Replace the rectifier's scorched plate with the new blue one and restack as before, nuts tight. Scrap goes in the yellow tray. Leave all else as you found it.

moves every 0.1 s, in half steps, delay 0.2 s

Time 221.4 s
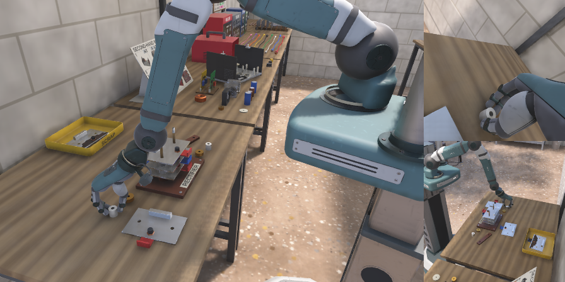C529 R439631395500600504401500490016t515531624i524563625m506561625e502497402

R500468502t501509498i499495499m500497499
R508446508t501510497i499494498m500496498
R515428519500504500500
R528420537500508500500i499493498m500495498
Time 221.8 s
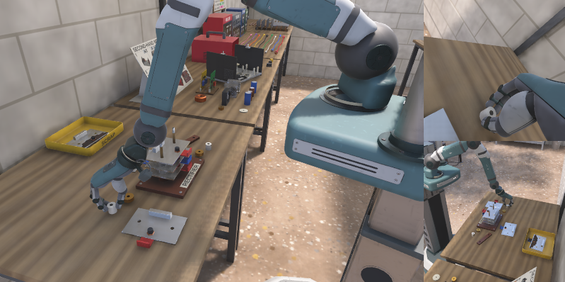C529 R439627396500600504401500490015t515533624i524563626m506562625e503495402

R542420552500510500500t501511497
R549422560500512500500t501513496i499492498m500495498
R549424564500514498500t501514496i499491498m499494498
R549424566500516498500t501515495i499491497
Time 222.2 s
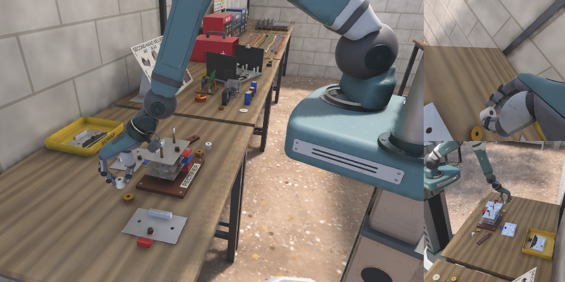C529 R446611404499600504400499496014t515533624i524562625m506561624e511481406

R549424566500516498500
R553432569500516500500
R555444573500518500500
R551466569500516498500
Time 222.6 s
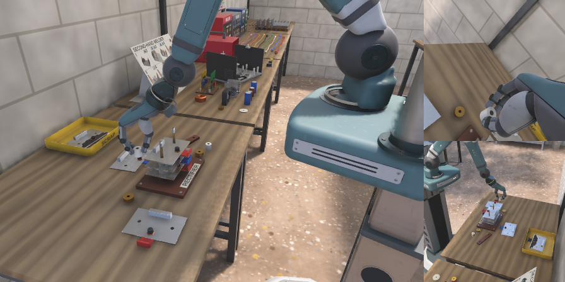C529 R456595416500600503400500507013t515533624i524562625m506561625e524466411

R543490558500514498500
R528510539500510498500
R515520523500506500500
R505516512
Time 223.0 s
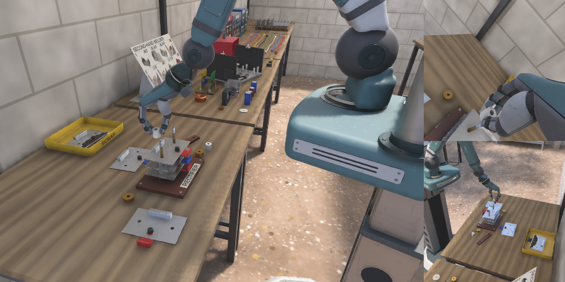C529 R466590428501600503402500518013t515533624i525562625m506561625e534459416

hold
hold
hold
R502504500498504504500
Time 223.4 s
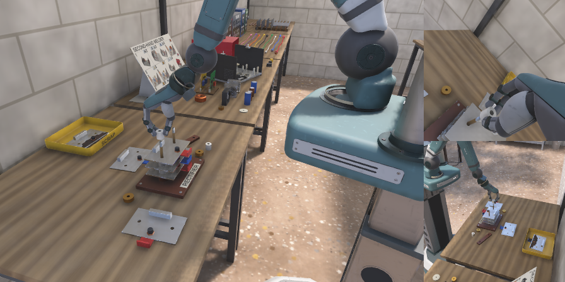C529 R467592431501600504402500520013t515533624i525562625m506561625e533460417

R502508500498506506500
R502512500498506506500
R500514500
R500514500
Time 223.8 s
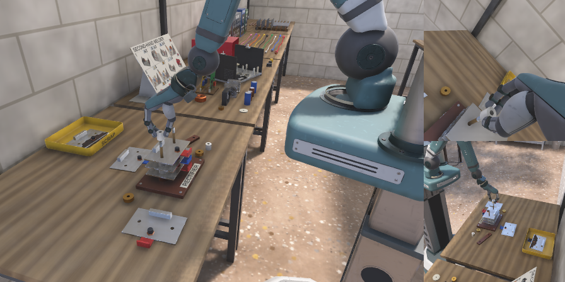C529 R467593431498600502402498522013t515533624i525562625m506561625e532461418

R500512500
hold
R500502500
hold
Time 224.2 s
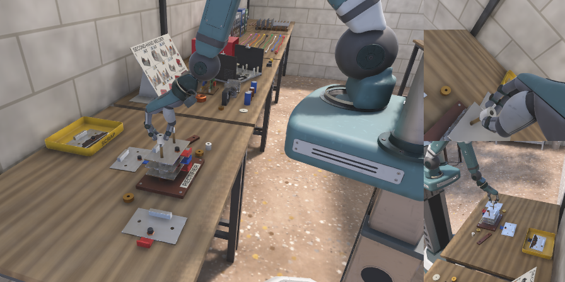C529 R467596430497600502403497523013t515533624i525562625m506561625e530463418

hold
R500514500
R500532500
R500546500
R500550500
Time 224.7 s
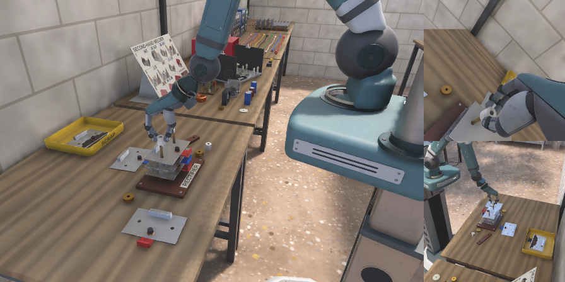C529 R467598430497600502403497523013t515533624i525562625m506561625e529463419

R502542500
R500530500
R500516500
Rt502514496i498490497
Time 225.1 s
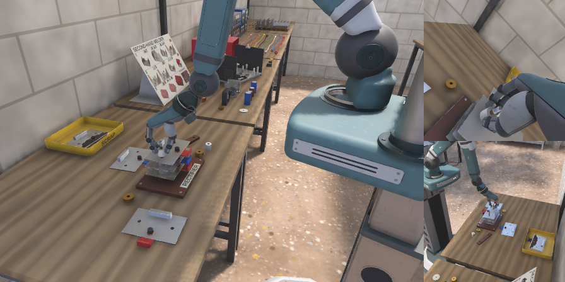C529 R467607431497600502403497523013t515533624i525562625m506561625e522470420

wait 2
Rt501511497i498493498m500496498
Rt500504499i499498499m500499499
Rt500499500i500501500m500501500
Rt500497500i501503500m500503500
Rt500495500i500505500m500505500
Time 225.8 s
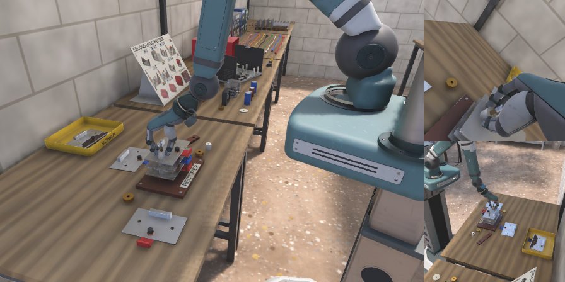C529 R467608430497600502403497523014t515533624i524562625m506561625e520472421

Rt500489500i500510500m500511501
Rt500491500i499507500m500508501
Rt501495500m501504500
hold
